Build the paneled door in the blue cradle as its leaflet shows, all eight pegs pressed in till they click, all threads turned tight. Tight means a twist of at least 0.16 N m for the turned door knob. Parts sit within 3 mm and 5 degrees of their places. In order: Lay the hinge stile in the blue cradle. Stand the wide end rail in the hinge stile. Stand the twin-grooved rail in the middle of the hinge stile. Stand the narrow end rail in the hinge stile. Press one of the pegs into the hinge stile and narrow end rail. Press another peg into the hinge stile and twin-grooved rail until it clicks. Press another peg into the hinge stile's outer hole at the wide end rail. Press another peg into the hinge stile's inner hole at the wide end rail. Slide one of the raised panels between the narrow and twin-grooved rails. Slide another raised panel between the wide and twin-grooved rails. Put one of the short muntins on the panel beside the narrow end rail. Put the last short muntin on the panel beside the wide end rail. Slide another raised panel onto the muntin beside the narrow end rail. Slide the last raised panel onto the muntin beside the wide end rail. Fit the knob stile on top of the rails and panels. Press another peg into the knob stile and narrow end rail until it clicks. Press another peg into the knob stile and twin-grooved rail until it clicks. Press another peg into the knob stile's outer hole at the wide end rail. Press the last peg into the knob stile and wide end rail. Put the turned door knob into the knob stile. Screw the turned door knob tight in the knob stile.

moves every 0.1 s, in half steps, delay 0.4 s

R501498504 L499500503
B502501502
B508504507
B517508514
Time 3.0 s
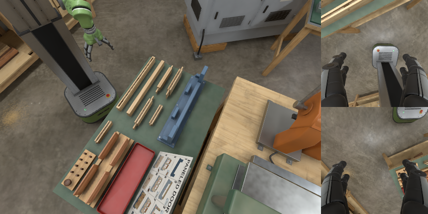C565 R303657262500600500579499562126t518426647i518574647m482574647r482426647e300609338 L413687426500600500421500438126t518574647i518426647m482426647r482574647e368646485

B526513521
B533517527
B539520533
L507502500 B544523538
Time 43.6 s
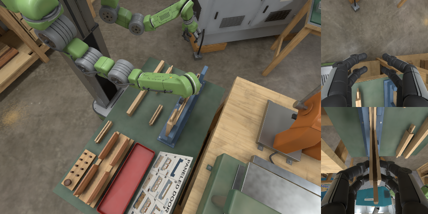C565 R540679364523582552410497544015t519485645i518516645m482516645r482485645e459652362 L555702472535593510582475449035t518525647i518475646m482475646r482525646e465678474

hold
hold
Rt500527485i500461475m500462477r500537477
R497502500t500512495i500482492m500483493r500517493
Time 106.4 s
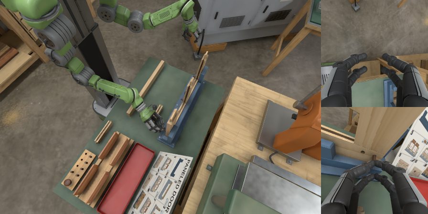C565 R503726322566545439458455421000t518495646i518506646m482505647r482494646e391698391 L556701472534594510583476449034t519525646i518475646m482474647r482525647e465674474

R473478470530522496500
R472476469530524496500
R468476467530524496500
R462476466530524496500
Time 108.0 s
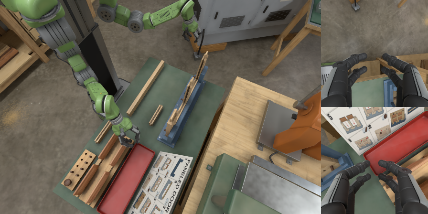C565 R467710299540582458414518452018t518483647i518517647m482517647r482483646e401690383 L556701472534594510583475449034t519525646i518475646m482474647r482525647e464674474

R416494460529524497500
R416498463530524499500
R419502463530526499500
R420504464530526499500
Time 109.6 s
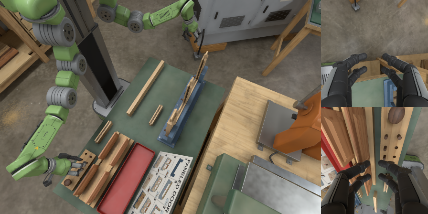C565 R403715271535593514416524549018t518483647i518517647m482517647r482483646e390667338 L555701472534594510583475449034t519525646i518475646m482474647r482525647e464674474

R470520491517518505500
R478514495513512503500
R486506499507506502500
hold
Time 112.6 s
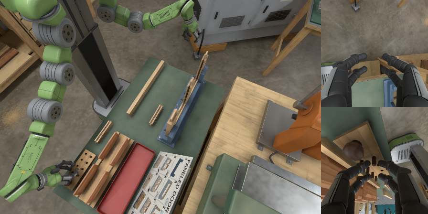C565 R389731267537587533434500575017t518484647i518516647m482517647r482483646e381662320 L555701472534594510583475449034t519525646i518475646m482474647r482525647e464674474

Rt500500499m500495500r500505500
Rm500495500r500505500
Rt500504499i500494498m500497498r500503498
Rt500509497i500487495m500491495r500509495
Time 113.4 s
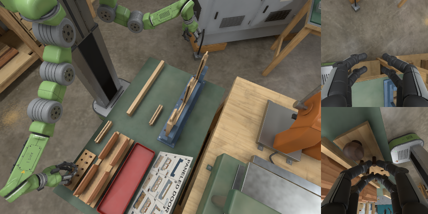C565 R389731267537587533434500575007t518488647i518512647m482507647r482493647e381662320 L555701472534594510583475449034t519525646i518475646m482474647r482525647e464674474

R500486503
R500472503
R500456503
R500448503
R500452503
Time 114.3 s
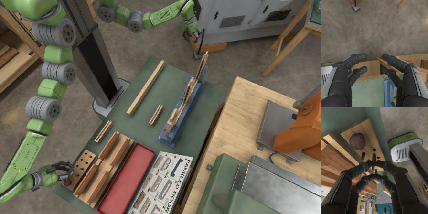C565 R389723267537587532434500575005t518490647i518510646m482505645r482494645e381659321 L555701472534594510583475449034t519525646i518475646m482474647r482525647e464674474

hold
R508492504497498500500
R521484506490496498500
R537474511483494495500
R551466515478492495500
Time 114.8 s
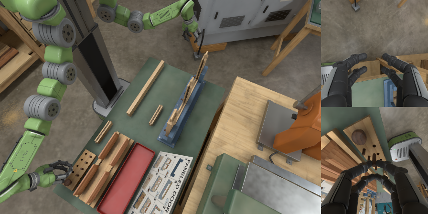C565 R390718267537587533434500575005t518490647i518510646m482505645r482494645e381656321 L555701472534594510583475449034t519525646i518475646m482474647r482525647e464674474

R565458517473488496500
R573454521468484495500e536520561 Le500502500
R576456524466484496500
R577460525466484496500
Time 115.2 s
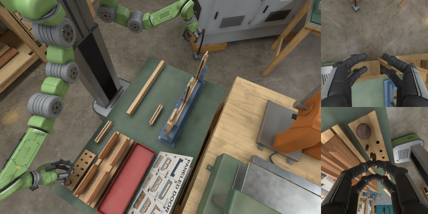C565 R394716267538588528432506573005t518490647i518510646m482505645r482494645e384658326 L555701472534594510583475449034t519525646i518475646m482474647r482525647e464674474

R578466530468482498500
R576472531469480500500
R576478537470478501500
R575482539470478501500
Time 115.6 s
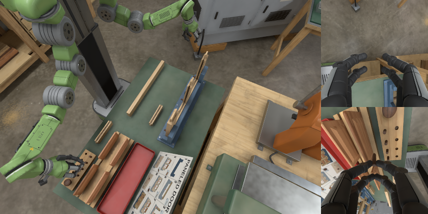C565 R407708270538592513426522564005t518490647i518510646m482505645r482494645e391664339 L556701472534594510583475449034t519525646i518475646m482474647r482525647e464674474

R574486541470476501500
R574492543470476501500
R572496547473474501500
R570498549474474503500
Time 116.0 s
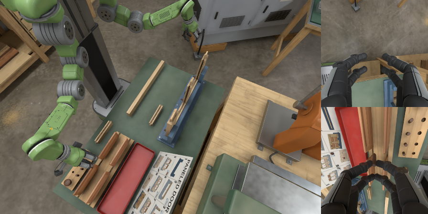C565 R426701276537593493417536543005t518490647i518510646m482505645r482494645e398672352 L555701472534594510583476449034t519525646i518475646m482474647r482525647e464674474

R569500547474472503500t500512494i500483493
R568502546474472503500
R565504545474472503500
R564504544474472503500
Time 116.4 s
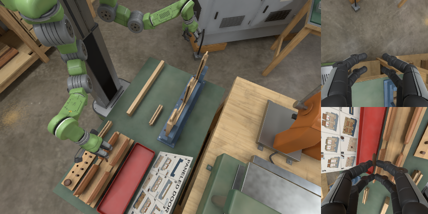C565 R442699285538590479411542519005t518490647i518510646m482505645r482494645e402678364 L556701472534594510583476449034t519525646i518475646m482474647r482525647e464674474

R561506543474472503500
R558506540474472503500
R556508537476470502500
R553510537476470502500
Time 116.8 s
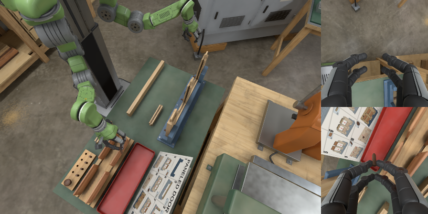C565 R455699293540587471409540495005t518490646i518510647m482505645r482494645e403683374 L556701472534594510583476449034t519525646i518475646m482474647r482525647e464674474

R550512537473472501500
R547516536473474501500
R546518535471472503500
R542520533471472503500
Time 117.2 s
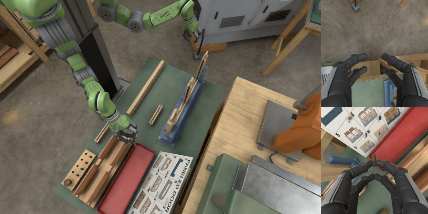C565 R470701303545581463412533466004t518490646i518510647m482505645r482494645e402687381 L556701472534594510583475449034t519525646i518475646m482474647r482525647e464674474

R539526533473474504500
R539528533473476504500
R536532532471476503500
R535536534470474501500
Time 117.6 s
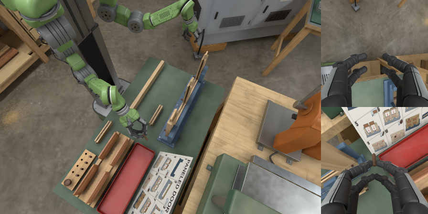C565 R481704310551574457421521443004t518490646i518510647m482505645r482494645e399690386 L556701472534594510583475449034t519525646i518475646m482474647r482525647e464674474

R532538533468476502500
R532540533470476504500
R532542533470478504500
R531544532470478504500
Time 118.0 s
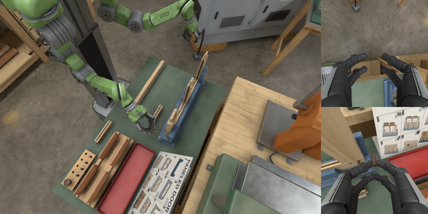C565 R490710317557567452433504426004t518490646i518510647m482505645r482494645e395693390 L556701472534594510583475449034t519525646i518475646m482474647r482525647e465674474

R525542528471480503500
R522536524476484502500
R515524519483488501500
R508516514490492500500
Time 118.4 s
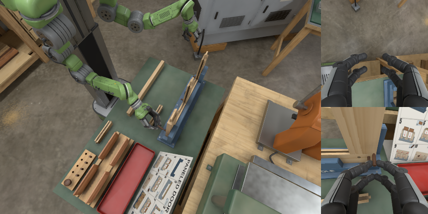C565 R498718324564557448447485417004t518490646i518510647m482505645r482494645e391695392 L556701472534594510583475449034t519525646i518475646m482474647r482525647e465674474

R503508507494496499500
hold
hold
hold
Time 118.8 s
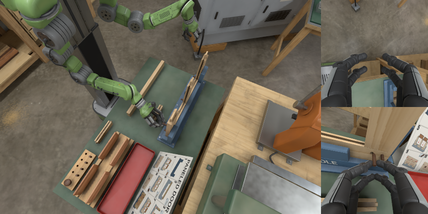C565 R504726329569549447457468415004t518490646i518511647m482505645r482494645e389697392 L556701472534594510583475449034t519525646i518475646m482474647r482525647e465674474

hold
hold
R496500495
hold
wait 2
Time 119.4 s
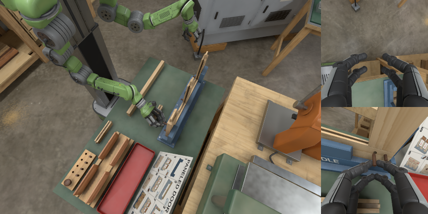C565 R504727330570548447459466415004t518490646i518511647m482505645r482494645e389697392 L556701472534594510583475449034t519525646i518475646m482474647r482525647e465674474

R498500501500504500500
R501502502499508498500
R506502501497508497500
R507500497497506497500
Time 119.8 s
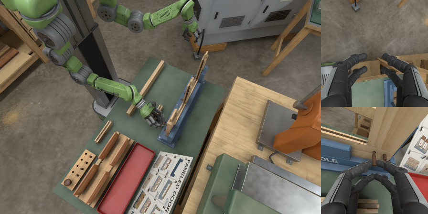C565 R504727329570548447459466415004t518490646i518511647m482505645r482494645e389697392 L556701472534594510583475449034t519525646i518475646m482474647r482525647e465674474

R509498495
R509498495
R509498495
R508498494
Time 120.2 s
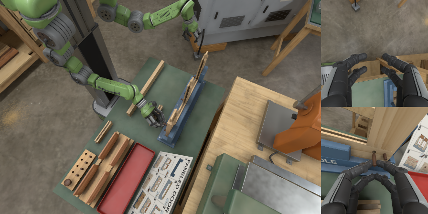C565 R505728329568547443455466418004t518490646i518511647m482505645r482494645e390698392 L556701472534594510583475449034t519525646i518475646m482474647r482525647e465674474

R508498494t500511495i500481491
R509498495
R507498497
R503500497
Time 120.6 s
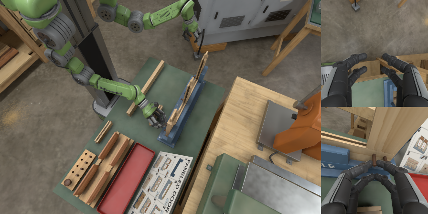C565 R507728328568546442454466418004t518490646i518511647m482505645r482494645e392698391 L556701472534594510583475449034t519525646i518475646m482474647r482525647e465674474

hold
R500498500
hold
hold
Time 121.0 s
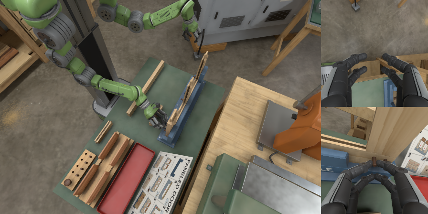C565 R509727327568546442454466418004t518490646i518510647m482505645r482494645e394698390 L556701472534594510583475449034t519525646i518475646m482474647r482525647e464674474

hold
Rt500507497i500489495m500492496r500508496
Rt500501499i500498499m500498499r500501499
R500500500t500499500i500501500m500501500r500499500
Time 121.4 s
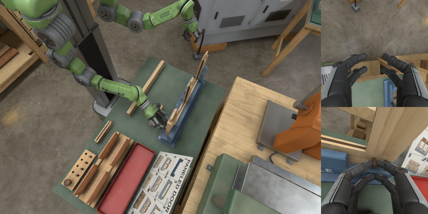C565 R509728327568546442454466418005t518490646i518510647m482505645r482494645e395698390 L556701472534594510583475449034t519525646i518475646m482474647r482525647e464674474

Rt500499500i500501500m500501500r500499500
R497498500t500498500i500502500m500502500r500498500
R494498502t500497500i500502500m500502500r500498500
R488498504t500496500i500503500m500504500r500497500
R487500506t500498500m500506500r500495500
R488500504r500495500
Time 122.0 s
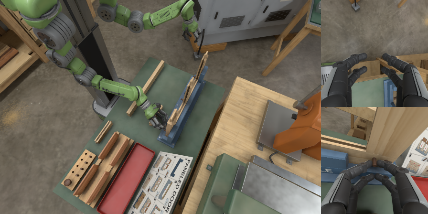C565 R510728327568546442454466418009t518488646i518513647m482507646r482492646e395698390 L556701472534594510583475449034t519525646i518475646m482474647r482525647e464674474

R491498505i500501499m500504501r500496501
R491498505t500503500i500495499m500498501r500502501
R491498505t500504501i500494500
R491496505t500504500i500495500m500495500r500504500
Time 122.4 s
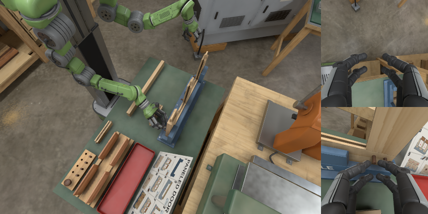C565 R508728328568546442454466418015t518485646i518515647m482512646r482488646e393698390 L556701472534594510583475449034t519525646i518475646m482474647r482525647e464674474

R493496503t500505500i500495500m500495500r500505500
Rt500506500i500494500m500495500r500505500
R503498497t500505500m500495500r500505500
R506498495t500501499i500498499m500498499r500502499
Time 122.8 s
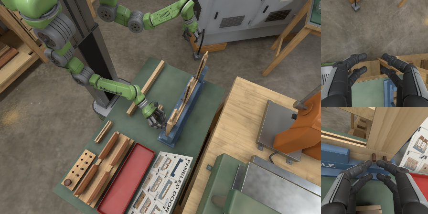C565 R506727329568546442454466418008t518488647i518511647m482512647r482489647e391698391 L556701472534594510583475449034t519525646i518475646m482474647r482525647e465674474

R509498495t500505498i500492497m500492497r500508497
R509500495t500510496i500486494m500486494r500514494
R511498494t500512495i500484492m500484492r500516492
R514498492t500512494i500482491m500483491r500517491
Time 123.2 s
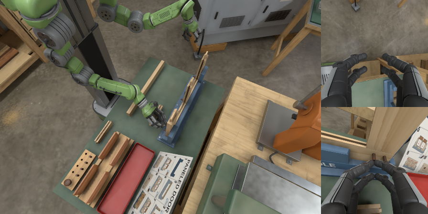C565 R506727329568546442454466418000t518493647i518507647m482507647r482493647e391698391 L556701472534594510583475449034t519525646i518475646m482474647r482525647e465674474

R518498491
R520500489
R502500499
hold
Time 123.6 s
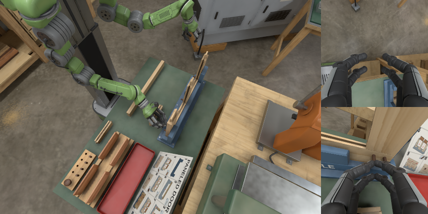C565 R507727328568546442454466418000t518494646i518506646m482505646r482494646e393698391 L555701472534594510583475449034t519525646i518475646m482474647r482525647e465674474

hold
hold
hold
hold
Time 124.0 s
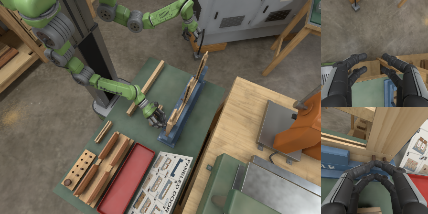C565 R507727328568545442454466418000t518495646i518506646m482505646r482495646e393698391 L555701472534594510583475449034t519525646i518475646m482474647r482525647e465674474

R497498500
R491494505
R479492509504502502500
R469488512507506499500t500509496i500486493m500486493r500514493
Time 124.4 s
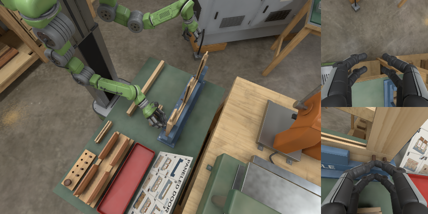C565 R507727328568545442454466418000t518495646i518506646m482505646r482495646e392698391 L555701472534594510583475449034t519525646i518475646m482474647r482525647e465674474

R463484509512510498500t500503498i500493496m500493496r500507496
R464484503517514499500t500491500i500507499m500507499r500493499
R468486495522520498500t500484500i500516500m500516500r500484500
R470490488524524498500t500485501i500516501m500516501r500484501
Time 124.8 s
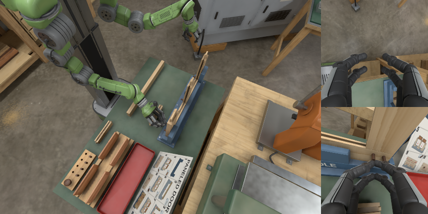C565 R505726329567547443453467418000t518495646i518505646m482505646r482495646e390697391 L556702472534594510583476449034t519525646i518475646m482474647r482525647e465674474

R472488484526526500500
R468488482527528499500
R465486482527528499500
R464486480526528500500
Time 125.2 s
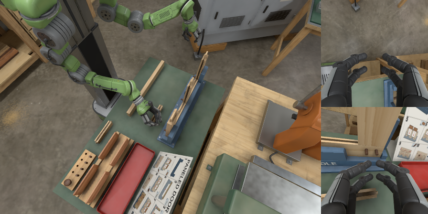C565 R497723330561554442443479421016t518483646i518515646m482515646r482485646e387696393 L555701472534594510583475449034t519525646i518475646m482474647r482525647e465674474

R464484478526528500500
R463484476524528498500
R459482474524528498500
R457480473526528500500
